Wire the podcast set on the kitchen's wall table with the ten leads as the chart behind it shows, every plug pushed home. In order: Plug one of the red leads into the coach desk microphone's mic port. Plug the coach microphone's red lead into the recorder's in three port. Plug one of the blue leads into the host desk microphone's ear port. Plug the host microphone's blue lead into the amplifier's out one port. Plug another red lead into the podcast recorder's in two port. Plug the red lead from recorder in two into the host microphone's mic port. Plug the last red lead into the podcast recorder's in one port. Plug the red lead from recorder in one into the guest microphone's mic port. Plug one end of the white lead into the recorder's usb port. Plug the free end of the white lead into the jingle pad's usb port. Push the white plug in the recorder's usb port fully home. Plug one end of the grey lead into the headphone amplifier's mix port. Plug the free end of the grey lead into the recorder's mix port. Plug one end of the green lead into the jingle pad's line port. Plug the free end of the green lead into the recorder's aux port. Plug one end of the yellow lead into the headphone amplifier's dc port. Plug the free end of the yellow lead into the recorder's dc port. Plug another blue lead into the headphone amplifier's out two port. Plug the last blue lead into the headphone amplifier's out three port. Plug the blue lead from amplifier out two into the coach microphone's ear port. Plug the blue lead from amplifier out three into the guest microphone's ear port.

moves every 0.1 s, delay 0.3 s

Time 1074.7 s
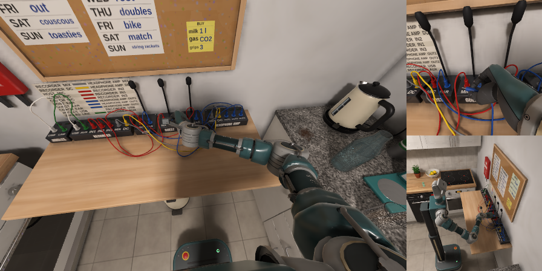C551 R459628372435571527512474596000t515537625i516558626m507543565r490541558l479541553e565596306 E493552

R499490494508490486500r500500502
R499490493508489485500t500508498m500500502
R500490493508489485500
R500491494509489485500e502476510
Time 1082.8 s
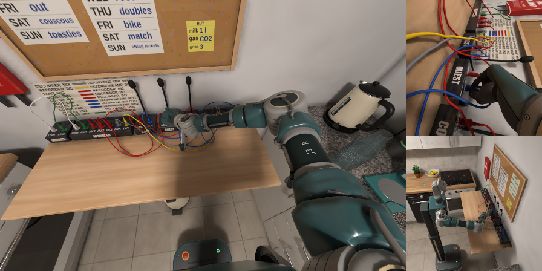C551 R463634384501564577402486513000t513539624i516560626m506545563r490543556l478542551e554565321 E493552

Rt501494500i500504499m500500501r500500501l500500501
R499499499t502489500i500509499m500498504r500500503l501498503
Rt501486500i499514498m500497506r500499503l501498506
Rt501489500i499508500m500499505r500498507l500499503
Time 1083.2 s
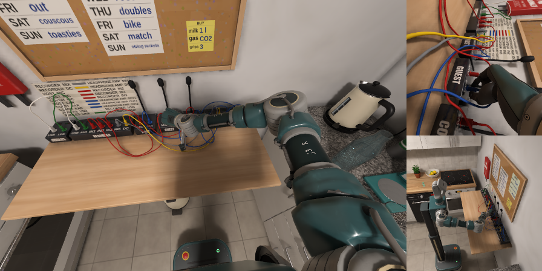C551 R463634384502564577402487513003t513536624i515563626m506545563r490543556l478542551e554565321 E493552

Ri500502500m500500506r500499504l501498503
Rm500501506r500500504l500498503
Rm500500505r500500502
Rr500500502l500500502
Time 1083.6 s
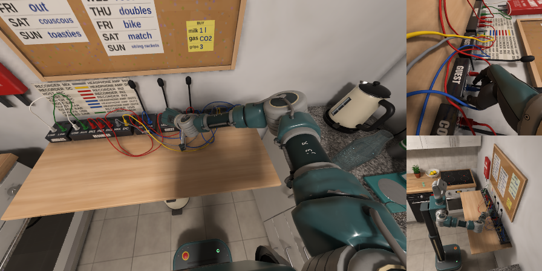C551 R463634384502564577402487513021t514523624i515574625m506543568r490541561l478540555e554565321 E493552

R499499498
R499497494r500499502l500501501
R499496490e502496500
R499492484e504493500
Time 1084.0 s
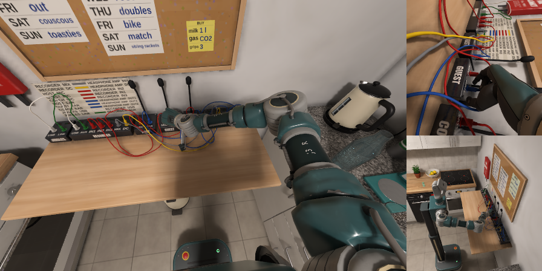C551 R463634384502564577402487513022t514521624i515573625m506543574r490541564l479538558e554565321 E493552

R498487478e507489500
R500485470500499500500e509489500
R502485463e511491499
R504487457500499500500e513492498
